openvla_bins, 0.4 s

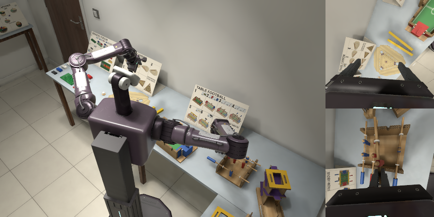R 389 270 1607, 40 61 68, -46 78 -43, 6. L -172 -259 1784, 18 39 90, -25 90 -35, 110. Base. Camera 1446, -2 -74 -68

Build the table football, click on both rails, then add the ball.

63 100 159 127 92 96 0 128 128 129 128 128 128 255 128 128 128
